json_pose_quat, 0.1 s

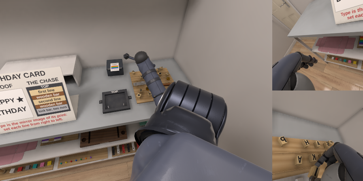R 359 -666 81, -1 0 -100, 5 -100 0, 11, tips 15 28 124, 15 63 126, 7 45 63, -10 43 56, -22 42 51. L 611 227 99, 0 0 -100, -100 0 0, 96, tips 15 12 123, 21 -106 124, 4 -106 125, -13 -107 122, -28 -104 102. Base. Head -60 48. Camera 89 -68 654, 33 -58 -75, -87 -50 0
{"right": {"position": [0.359, -0.666, 0.081], "rotation": [0.001, -1.000, -0.026, 0.004], "gripper": 0.011, "thumb": [0.015, 0.028, 0.124], "index": [0.015, 0.063, 0.126], "middle": [0.007, 0.045, 0.063], "ring": [-0.010, 0.043, 0.056], "little": [-0.022, 0.042, 0.051]}, "left": {"position": [0.611, 0.227, 0.099], "rotation": [0.000, -0.707, 0.707, 0.000], "gripper": 0.096, "thumb": [0.015, 0.012, 0.123], "index": [0.021, -0.106, 0.124], "middle": [0.004, -0.106, 0.125], "ring": [-0.013, -0.107, 0.122], "little": [-0.028, -0.104, 0.102]}, "base": [0.000, 0.000, 0.000], "head": [-1.053, 0.842]}

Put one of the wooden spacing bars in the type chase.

{"right": {"position": [0.408, -0.665, 0.071], "rotation": [-0.001, -0.994, -0.113, -0.001], "gripper": 0.000, "thumb": [0.016, 0.040, 0.121], "index": [0.017, 0.052, 0.123], "little": [-0.021, 0.041, 0.051]}, "head": [-1.051, 0.842]}
